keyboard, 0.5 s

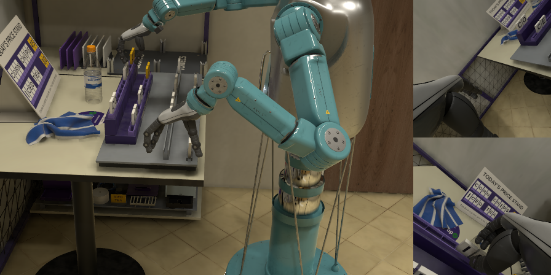R -238 647 1851, -7 100 0, -99 -7 14, 23, tips 15 28 124, 24 67 126, 6 66 125. L -50 625 1164, 0 100 0, 98 0 -22, 96, tips 15 12 123, 21 -106 124, 4 -106 125. Base. Camera 1599, 2 45 89, 100 -4 0

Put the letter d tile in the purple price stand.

R> d107 f43 w28 q5
